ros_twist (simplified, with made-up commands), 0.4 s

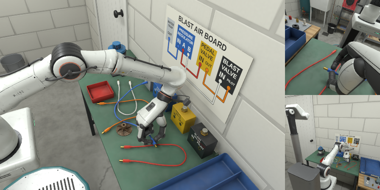R 631 -187 42, -1 -32 -95, -100 6 -1, 0, tips 24 52 154, 26 78 157, 9 63 91, -14 59 81, -31 59 73. Base. Camera 353 -635 796, 33 66 -67, 90 -44 1

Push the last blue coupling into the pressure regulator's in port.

twist: {linear: {x: 0.046, y: 0.016, z: 0.153}, angular: {x: -0.02, y: -0.22, z: 0.04}}
gripper: {position: 0.000}
thumb: {thumb_x: -0.002, thumb_y: 0.003, thumb_z: -0.002}
index: {index_x: 0.000, index_y: 0.000, index_z: 0.000}
middle: {middle_x: 0.000, middle_y: 0.001, middle_z: -0.003}
ring: {ring_x: -0.001, ring_y: 0.002, ring_z: -0.002}
little: {little_x: 0.000, little_y: 0.000, little_z: 0.000}
cmd_vel: {linear: {x: 0.000, y: 0.000}, angular: {z: 0.000}}
